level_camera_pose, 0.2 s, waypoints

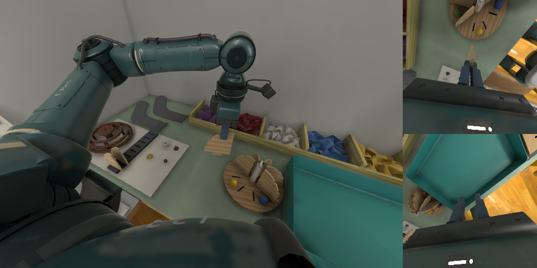R 466 223 59, -1 100 -1, 56 0 -83, 24. L 67 269 288, 0 100 0, -21 0 -98, 4. Base. Head 26 43. Camera 1325, 0 68 73, 100 0 0
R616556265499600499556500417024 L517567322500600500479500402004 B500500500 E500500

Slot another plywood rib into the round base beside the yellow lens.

L530566319501600500479501402000 E500499
